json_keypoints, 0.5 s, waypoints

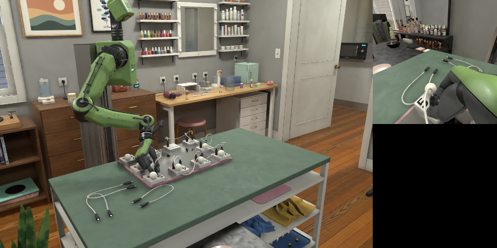R 373 -568 884, 50 -26 -82, -42 -91 3, 4, tips 16 34 125, 15 61 127, 7 45 62, -10 43 56. Base. Camera 658 -1635 1415, -14 95 -29, 99 14 -2
{"arm": {"points": [312.0, -536.7, 983.0, 377.6, -557.0, 883.8, 367.4, -579.2, 884.6], "thumb": [15.8, 33.7, 125.2], "index": [15.3, 60.9, 126.5], "middle": [6.5, 45.4, 62.4], "ring": [-10.2, 42.7, 56.0]}, "base": [0.0, 0.0, 0.000]}

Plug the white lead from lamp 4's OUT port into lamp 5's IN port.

{"arm": {"points": [311.0, -537.2, 983.1, 377.8, -555.1, 884.0, 365.7, -581.8, 885.0], "thumb": [15.6, 28.6, 124.2], "index": [14.6, 64.9, 126.0], "middle": [6.6, 42.3, 71.5], "ring": [-10.1, 40.2, 65.3]}, "base": [0.2, 0.0, 0.001]}
